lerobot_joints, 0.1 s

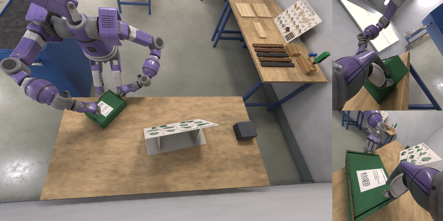R joints 108 21 -97 81 115 -50 -49, 493 66 126, -1 5 -100, -12 99 5, 9, tips 15 30 124, 15 64 126, 6 44 74, -10 40 66. L joints -8 58 1 114 131 -45 -96, 320 195 56, 21 -53 -82, -31 76 -57, 6, tips 15 -31 124, 15 -62 125, 7 -43 74, -10 -40 66. Torso joints 445. Base. Camera 934 433 1039, -44 9 -89, 4 100 8
{"right_j1.pos": 107.7, "right_j2.pos": 21.2, "right_j3.pos": -97.3, "right_j4.pos": 81.4, "right_j5.pos": 114.9, "right_j6.pos": -49.5, "right_j7.pos": -49.4, "right_grip.pos": 10, "right_thumb_x.pos": 15.2, "right_thumb_y.pos": 29.8, "right_thumb_z.pos": 124.5, "right_index_x.pos": 14.9, "right_index_y.pos": 64.3, "right_index_z.pos": 125.9, "right_middle_x.pos": 6.5, "right_middle_y.pos": 43.7, "right_middle_z.pos": 73.9, "right_ring_x.pos": -10.0, "right_ring_y.pos": 40.2, "right_ring_z.pos": 66.0, "left_j1.pos": -7.6, "left_j2.pos": 58.5, "left_j3.pos": 1.2, "left_j4.pos": 114.3, "left_j5.pos": 131.1, "left_j6.pos": -45.0, "left_j7.pos": -95.9, "left_grip.pos": 7, "left_thumb_x.pos": 15.5, "left_thumb_y.pos": -31.1, "left_thumb_z.pos": 124.4, "left_index_x.pos": 15.5, "left_index_y.pos": -61.6, "left_index_z.pos": 125.0, "left_middle_x.pos": 6.7, "left_middle_y.pos": -43.3, "left_middle_z.pos": 74.2, "left_ring_x.pos": -9.9, "left_ring_y.pos": -40.1, "left_ring_z.pos": 65.5, "t1.pos": 444.5, "forward.pos": 0.0, "left.pos": 0.0, "turn_left.pos": 0.0}

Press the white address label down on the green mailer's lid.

{"right_j1.pos": 107.5, "right_j2.pos": 21.2, "right_j3.pos": -97.3, "right_j4.pos": 81.2, "right_j5.pos": 114.9, "right_j6.pos": -49.5, "right_j7.pos": -49.6, "right_grip.pos": 10, "right_thumb_x.pos": 15.1, "right_thumb_y.pos": 29.5, "right_thumb_z.pos": 124.4, "right_index_x.pos": 14.8, "right_index_y.pos": 64.1, "right_index_z.pos": 125.9, "right_middle_x.pos": 6.4, "right_middle_y.pos": 43.7, "right_middle_z.pos": 74.2, "right_ring_x.pos": -10.0, "right_ring_y.pos": 40.2, "right_ring_z.pos": 66.1, "left_j1.pos": -0.8, "left_j2.pos": 58.5, "left_j3.pos": -4.3, "left_j4.pos": 112.9, "left_j5.pos": 129.4, "left_j6.pos": -43.7, "left_j7.pos": -93.2, "left_grip.pos": 7, "left_thumb_x.pos": 15.3, "left_thumb_y.pos": -31.2, "left_thumb_z.pos": 124.4, "left_index_x.pos": 15.7, "left_index_y.pos": -62.6, "left_index_z.pos": 125.4, "left_middle_x.pos": 6.6, "left_middle_y.pos": -43.3, "left_middle_z.pos": 74.2, "left_ring_x.pos": -9.8, "left_ring_y.pos": -40.1, "left_ring_z.pos": 65.6, "t1.pos": 445.1, "forward.pos": 0.2, "left.pos": -0.1, "turn_left.pos": 0.0}
